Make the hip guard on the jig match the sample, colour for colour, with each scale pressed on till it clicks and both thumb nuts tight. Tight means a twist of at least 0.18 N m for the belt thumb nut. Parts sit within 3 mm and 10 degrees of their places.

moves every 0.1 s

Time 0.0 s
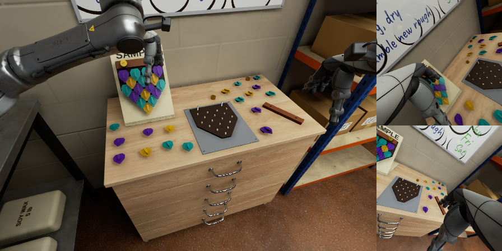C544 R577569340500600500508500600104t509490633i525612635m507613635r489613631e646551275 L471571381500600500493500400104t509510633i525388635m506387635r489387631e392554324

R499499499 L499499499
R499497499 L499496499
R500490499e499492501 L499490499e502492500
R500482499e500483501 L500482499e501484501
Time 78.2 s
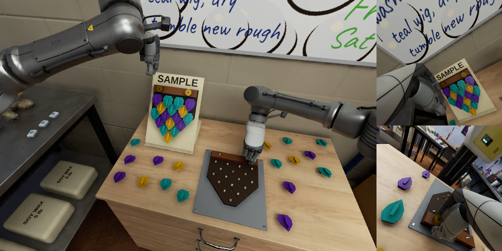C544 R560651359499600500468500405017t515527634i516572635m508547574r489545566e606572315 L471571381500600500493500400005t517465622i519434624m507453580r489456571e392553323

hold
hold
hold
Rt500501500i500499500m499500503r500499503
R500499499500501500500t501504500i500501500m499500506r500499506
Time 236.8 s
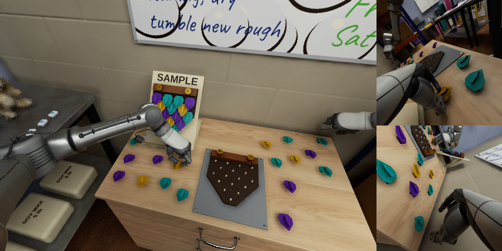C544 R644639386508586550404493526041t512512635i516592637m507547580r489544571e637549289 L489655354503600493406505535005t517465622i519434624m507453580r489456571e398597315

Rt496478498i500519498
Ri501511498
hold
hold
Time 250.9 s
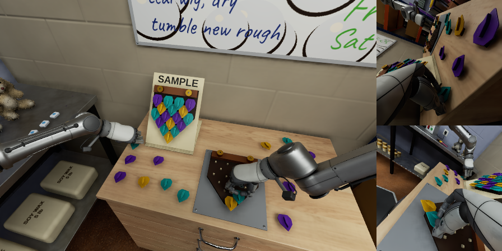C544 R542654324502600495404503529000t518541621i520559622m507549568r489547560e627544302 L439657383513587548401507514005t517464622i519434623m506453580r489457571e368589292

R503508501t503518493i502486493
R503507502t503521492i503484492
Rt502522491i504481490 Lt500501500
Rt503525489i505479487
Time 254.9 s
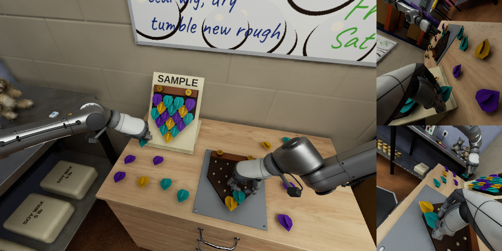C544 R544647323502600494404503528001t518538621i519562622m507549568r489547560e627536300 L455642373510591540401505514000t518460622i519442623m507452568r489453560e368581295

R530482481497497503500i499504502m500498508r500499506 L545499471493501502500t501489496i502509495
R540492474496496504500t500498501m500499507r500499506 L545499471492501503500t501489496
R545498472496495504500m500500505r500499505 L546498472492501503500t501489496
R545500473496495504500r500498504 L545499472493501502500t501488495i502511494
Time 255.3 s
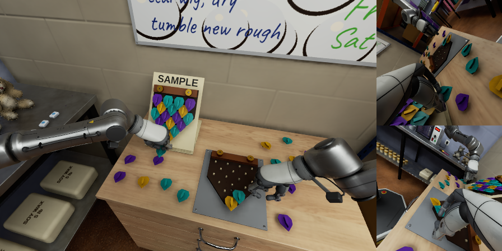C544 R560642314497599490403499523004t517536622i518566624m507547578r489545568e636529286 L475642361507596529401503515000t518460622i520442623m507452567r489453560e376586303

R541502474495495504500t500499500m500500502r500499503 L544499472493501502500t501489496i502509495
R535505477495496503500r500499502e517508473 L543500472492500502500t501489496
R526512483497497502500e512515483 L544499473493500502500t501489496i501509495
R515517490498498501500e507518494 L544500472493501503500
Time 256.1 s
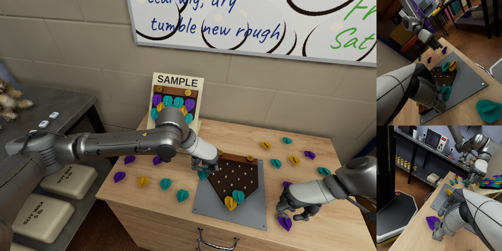C544 R576650304492598484401495516005t517535622i518566624m507547579r489544571e645536273 L514642336499600506401498516000t518460622i519442623m507452567r489453560e406597319

L540501473494500502500
L534504477494501502500t501489495
L523511485496500501500t501489495
L512517491498500500500t501487495i502512494
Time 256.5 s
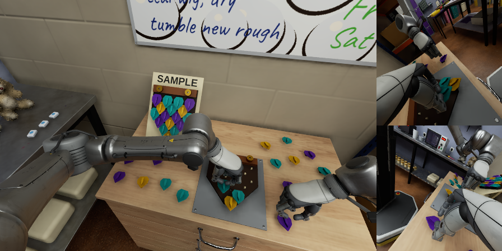C544 R576650304492598484401495516005t517535622i518566624m507547579r489544571e645536273 L529645327496600497401496517000t518460622i519442623m507452567r489453560e420601322

L504515495t501488495i502511494
L500509498t501489496i502509496
L499504499t501489495i502509495
Lt501489495
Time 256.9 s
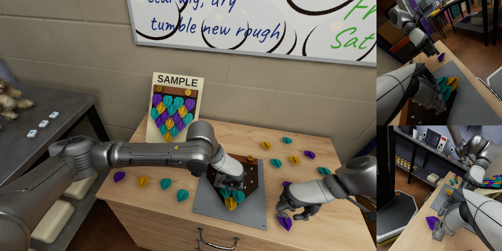C544 R576650304492598484401495516005t517535622i518566624m507547579r489544571e645536273 L531649326496600497402497517000t518460622i520442623m507452567r489453560e422604321

Lt501489496
Lt501490496
Lt501490496
Lt501489496
Lt501489496
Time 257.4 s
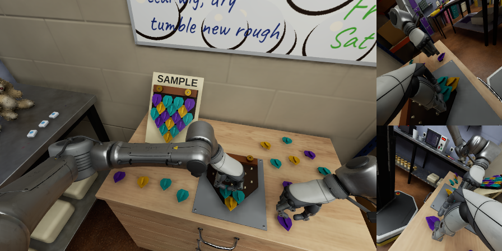C544 R576650304492598484401495516005t517535622i518566624m507547579r489544571e645536273 L531649326496600497401497517000t518460622i520442623m507452567r489453560e422604321

Lt501489496
Lt501489495
Lt501489495
Lt501489496
Lt500489496
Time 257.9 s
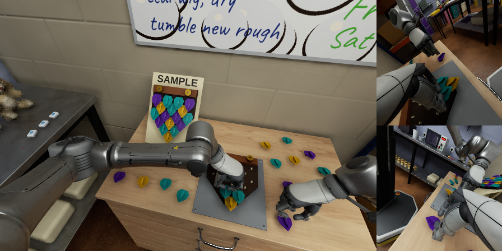C544 R576650304492598484401495516005t517535622i518566624m507547579r489544571e645536273 L531649326496600497401497517000t518460622i520442623m507452567r489453560e422604321

R498499499 L498499499t500489496
L497499498t501489496
Lt501489496
Lt500489496
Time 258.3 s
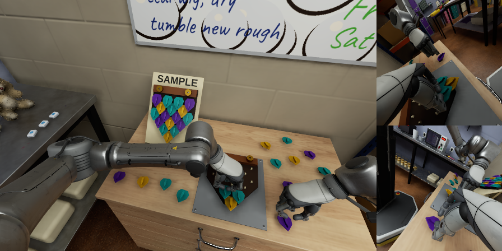C544 R576650304492598484401495516005t517535622i518566624m507547579r489544571e645536273 L530649326496600497401497517000t518460622i520442623m507452567r489453560e421604321

Lt501489495
Lt500489495
R498502500 L500501500499501502500t500489496
R497508502e501512503 L501504501497502504500t500489496
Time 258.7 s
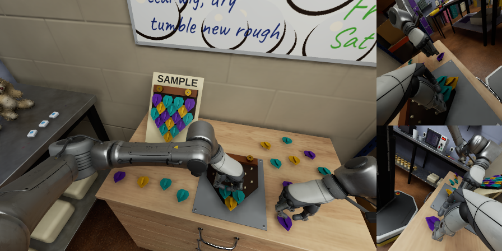C544 R576651304492598484401495516005t517535622i518566624m507547579r489544571e645536274 L530650326494600496402495518000t518460622i520442623m507452567r489453560e422604321

R498512502500501500500e501517503 L501505501497502503500t500489496
R499513501e500516504 L500504500t500489496
R498510500e500514503 L498503499t500489496
R498506500e500510502 L498503499t500489496
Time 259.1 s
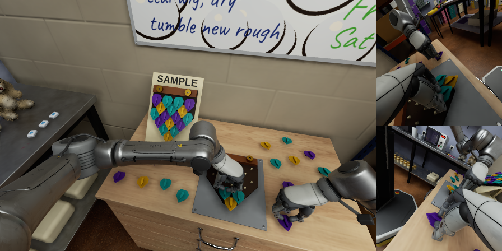C544 R575656305492598484402495517005t517535622i518566624m507547579r489544571e645543275 L530652326492599493402494519000t518460622i520442623m507452567r489453560e424603322

Re500505501 Lt500489496
R499500499 Lt500489496i501509496
Lt500489496
Lt501489495
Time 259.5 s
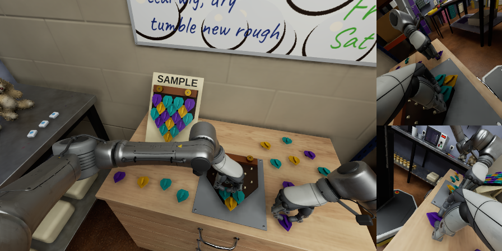C544 R575657305492598484402495517005t517535622i518566624m507547579r489544571e645544274 L530653326492599493402494519000t518460622i519442623m507452567r489453560e424603322

Lt501489495
L499500499t501489495
Rt500500501 L499502500t501489495
L499504500t501489495
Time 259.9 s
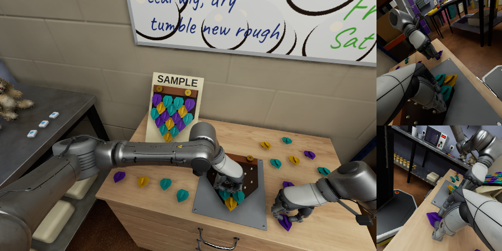C544 R575657305492598484402495517004t517535622i518566624m507547579r489544571e646544275 L530653326492599493402494519000t518460622i519442623m507452567r489453560e424604322

L499505501t501488495i502510495
L500507501t501485494i502512494
L499509502t501482493i503514493
L499509502t502479491i503515492
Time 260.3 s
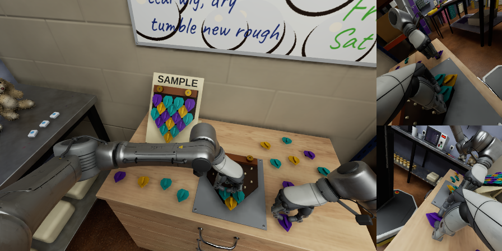C544 R575657305492598484402495517005t517535623i518566624m507547579r489544571e646544275 L531654327493600494402494519000t518461621i520443622m507452567r489453560e425604322

Rt500500499 Lt502477491i504518489
Lt503475489i505520487
Lt503475490i504520488
Lt503475490
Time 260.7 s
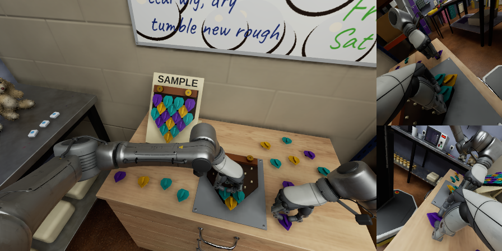C544 R575657305492598484402495517004t517535622i518566624m507547579r489544571e646544276 L531654327493600494402494519000t518462621i520443621m507452567r489453560e425604322

Lt503475490
Rt500501500i500498500 Lt502482493i503514492
Rt501504500i501495500 L499505502t500495498i500505498
L499502502t500501500i500499500
Rt501504500i501495500 L498499502
Rt500504500i500495500 L498495502t500501500
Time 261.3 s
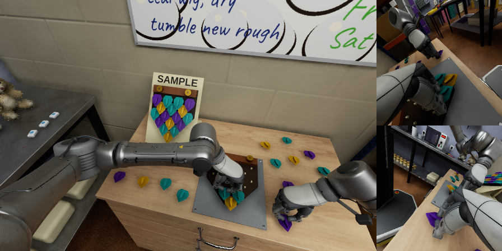C544 R575657305492598484402495517000t518539622i519561624m507547579r489544571e645544275 L531654327492599494402494519000t517463621i520442621m507452567r489453560e424604322

Rt500499500i499500500 L499490500t500501500i500499500
Rt500509497i501491495m500500499r500500498 L497485499t500502500i500498500
R499498498t502518492i504483489m500500497r500500497e500502500 L492478501502501499500i499495501m500501504r500501503
R499496499t503524489i505478486m500500496r500500497e501502498 L484474506504501498500t500500501i499494502m500501506r500503506
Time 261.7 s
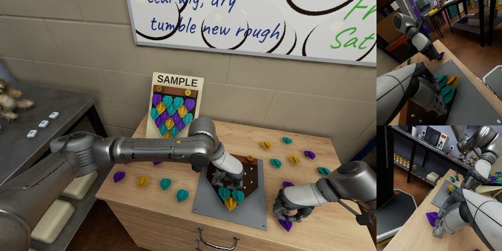C544 R575657305492598484402495517000t518540622i519559623m507547578r489544570e646544274 L529648328493600495402494520003t517465621i520439622m507452568r489454560e422601323

R499492499t502523489r500500497e501499497 L470481513507501496500m500500506r500503508
R498485499t503524489m500500497r500500497e502494494 L458491519509501495500t500500501i499497501m500499505r500502507
R495474502t503523489m500500497r500500497e501488494 L453498521510501495500m500499504r500500505
R491468507499501499500t503523489m500500497r500500497e500487496 L454500521511502495500m500499504r500500503
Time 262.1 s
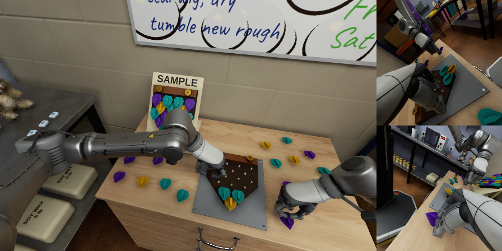C544 R574650305492598484402495517000t518541622i519559623m507547574r489544566e647540271 L513643336500600508402498520005t517465622i518434624m507452575r489457569e405597319

R480474519498503499500t502523489i505478486m500500497r500501497e494493512 L454501521511502495500m500500502r500500502
R469485529498504499500t502523489m500500497r500501497 L454500522511501494500m500500502
R464493535498505498500t502523489m500500497r500501497 L454500523511501494500m500500502
R463498535498505498500t502523489m500501497r500501498 L454501522511502495500m500500502
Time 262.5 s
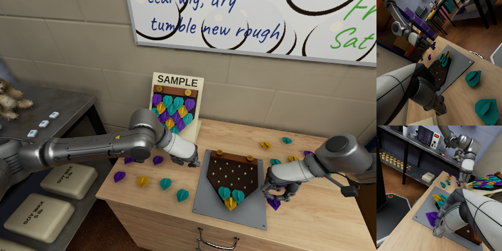C544 R563642317494598482403498523000t518541622i519559623m507547570r489545562e641538282 L494643346508596525403503523006t517465622i518434624m507452578r489457571e385593308

R465501531499505499500t502523488 L454501521511501495500
R470504527500504499500t502523488r500502499 L455501520511501494500m500501501
R479510518500503499500t502523488m500501499 L458502518511501495500m500501501
R488516510t502524488 L464505516509501496500
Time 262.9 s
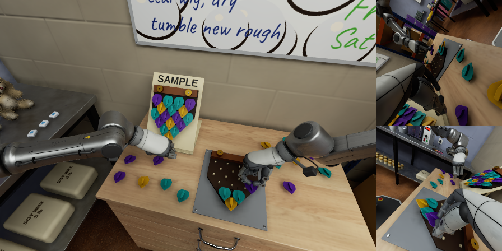C544 R550645328495598480404501529000t518541622i519559623m507548568r489547560e631540296 L475643356517590541404506526005t517465622i518434624m507453579r489457571e371587296

R496515504t502524488 L476511511506501497500
R500510500t502523488 L487516506504500499500
Rt502523488 L495514502
Rt502524488 L499509499500500500500
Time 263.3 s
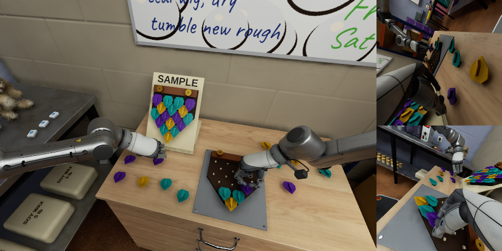C544 R549649329495598480404501529000t518541622i519559623m507549568r489547560e630544298 L467649359519586547404507527005t517465622i518434624m507453580r489457571e367587292

R500499499t502524488
Rt502524488
Rt502524488
Rt502524488
Rt502524488
Rt502524488
Rt502524488
Rt502524488
Rt502524488
Rt502524488
Rt502524488
Rt502524488
R501499499t502524488 L501499499
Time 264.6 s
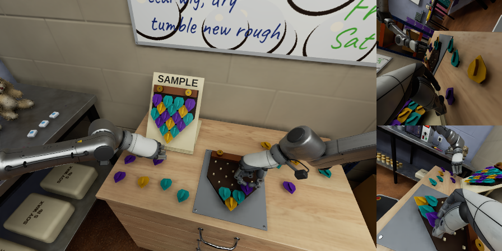C544 R549649329494598480404500529000t518541622i519559623m507549568r489547560e630544298 L467650359519587546404507527005t517465622i518434624m507453580r489457571e367587292

Rt502524488
Rt502524488
Rt502524488
Rt502524488
Rt502524488
R500502499499500500500t502524488 L500501499500499500500
R500505499497500500500t502524488 L500503498500498500500
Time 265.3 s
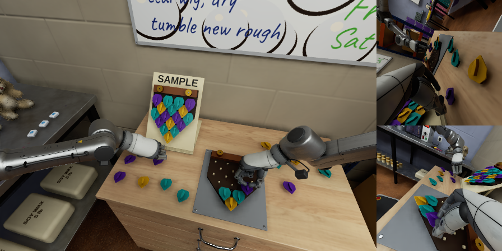C544 R549650329494598480404501529000t518541622i519559623m507549568r489547560e630544298 L467650359519587546404507526005t517465622i518434624m507453580r489457571e368588292

R500506500497500500500t502524488 L500506498500497500500
R500505500t502524488 L501508498
R500504499t502524488 L501510498500499500500
R500503499t502524488 L501510498
